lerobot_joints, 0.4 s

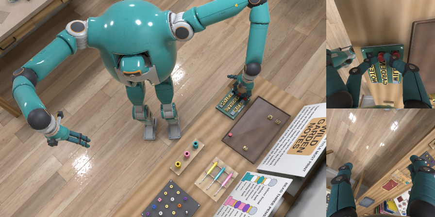R joints 98 56 -59 74 -84 110 132, 529 -228 338, 0 0 -100, 0 100 0, 126, tips 0 -75 146, 12 74 147, -12 74 147. L joints 27 121 -71 121 -71 36 39, 177 513 45, -5 -10 -99, 78 61 -10, 56, tips 0 15 145, 12 -104 128, -12 -12 148. Torso joints 485. Base. Camera 910 274 1361, -45 -11 -89, 0 99 -12
{"right_j1.pos": 98.4, "right_j2.pos": 55.7, "right_j3.pos": -59.2, "right_j4.pos": 73.9, "right_j5.pos": -83.9, "right_j6.pos": 109.6, "right_j7.pos": 131.8, "right_grip.pos": 100, "right_thumb_x.pos": 0.0, "right_thumb_y.pos": -74.9, "right_thumb_z.pos": 145.6, "right_index_x.pos": 11.5, "right_index_y.pos": 73.6, "right_index_z.pos": 146.7, "right_middle_x.pos": -11.5, "right_middle_y.pos": 73.6, "right_middle_z.pos": 146.7, "left_j1.pos": 26.5, "left_j2.pos": 121.1, "left_j3.pos": -71.4, "left_j4.pos": 121.0, "left_j5.pos": -70.8, "left_j6.pos": 36.1, "left_j7.pos": 38.7, "left_grip.pos": 44, "left_thumb_x.pos": 0.0, "left_thumb_y.pos": 15.2, "left_thumb_z.pos": 144.8, "left_index_x.pos": 11.5, "left_index_y.pos": -103.5, "left_index_z.pos": 127.9, "left_middle_x.pos": -11.5, "left_middle_y.pos": -11.9, "left_middle_z.pos": 147.7, "t1.pos": 484.7, "forward.pos": 0.0, "left.pos": 0.0, "turn_left.pos": 0.0}

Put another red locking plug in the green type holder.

{"right_j1.pos": 98.4, "right_j2.pos": 55.7, "right_j3.pos": -59.2, "right_j4.pos": 73.9, "right_j5.pos": -83.9, "right_j6.pos": 109.6, "right_j7.pos": 131.8, "right_grip.pos": 100, "right_thumb_x.pos": 0.0, "right_thumb_y.pos": -74.9, "right_thumb_z.pos": 145.6, "right_index_x.pos": 11.5, "right_index_y.pos": 73.6, "right_index_z.pos": 146.8, "right_middle_x.pos": -11.5, "right_middle_y.pos": 73.6, "right_middle_z.pos": 146.8, "left_j1.pos": 26.0, "left_j2.pos": 120.2, "left_j3.pos": -71.3, "left_j4.pos": 121.0, "left_j5.pos": -72.5, "left_j6.pos": 35.4, "left_j7.pos": 40.2, "left_grip.pos": 32, "left_thumb_x.pos": 0.0, "left_thumb_y.pos": 10.9, "left_thumb_z.pos": 143.1, "left_index_x.pos": 11.5, "left_index_y.pos": -103.0, "left_index_z.pos": 128.4, "left_middle_x.pos": -11.5, "left_middle_y.pos": -3.9, "left_middle_z.pos": 144.8, "t1.pos": 484.7, "forward.pos": 0.1, "left.pos": 0.2, "turn_left.pos": 0.0}
